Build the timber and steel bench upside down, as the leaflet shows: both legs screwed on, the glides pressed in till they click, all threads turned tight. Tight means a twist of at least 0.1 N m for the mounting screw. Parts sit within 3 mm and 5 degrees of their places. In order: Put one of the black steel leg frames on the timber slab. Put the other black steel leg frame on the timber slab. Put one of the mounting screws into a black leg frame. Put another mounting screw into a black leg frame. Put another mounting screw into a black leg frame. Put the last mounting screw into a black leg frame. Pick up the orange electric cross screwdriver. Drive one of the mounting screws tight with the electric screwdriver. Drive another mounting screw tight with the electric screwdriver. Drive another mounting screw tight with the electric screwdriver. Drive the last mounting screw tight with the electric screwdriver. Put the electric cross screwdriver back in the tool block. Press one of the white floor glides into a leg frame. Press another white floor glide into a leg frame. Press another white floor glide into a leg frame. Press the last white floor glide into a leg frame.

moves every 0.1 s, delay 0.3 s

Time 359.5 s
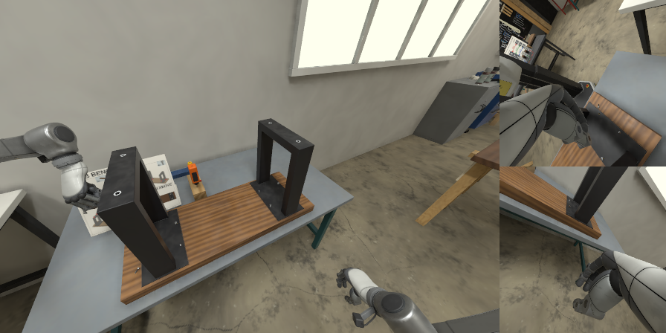C537 R582678306502600500504500600022t515531634i525570636m507570635r489544571e647573270 L370613353523593529479475595000t519456622i520444624m507453574r489455566e354539282 E498537

hold
hold
hold
hold
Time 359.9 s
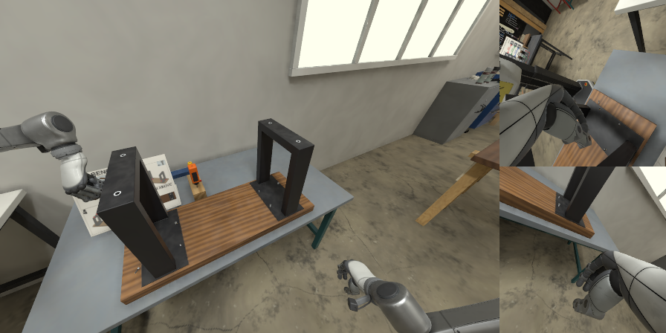C537 R583677309502600501509499600022t515531634i525570636m507570635r489544571e647572271 L371609355524592531480473594000t519456622i520444624m507453574r489455566e354538283 E498537

hold
R500499499 L501500498
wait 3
Rt499498501i500503501m500498499 Li501502499
Rt498488502i499515503m499488491
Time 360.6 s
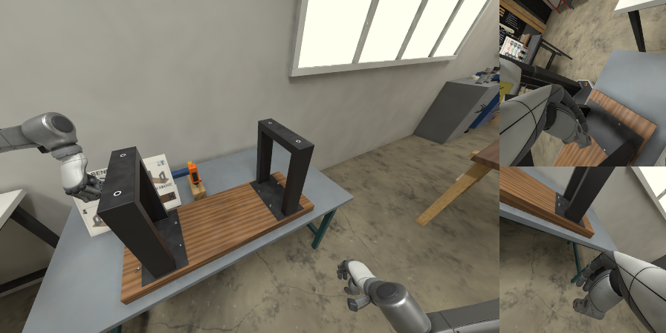C537 R583677309502600501509499600022t515531634i525570636m507570635r489544571e647572271 L371609355524592531480473594000t519456622i520444624m507453574r489455566e354538282 E498537

Rt495473502i495530502m499477470 L500499499
Rt495466499i496534499m500481459
Rt496471497i493526496m501492463
Ri495513496m501500476
Ri496505498m501500488
Rm500500494
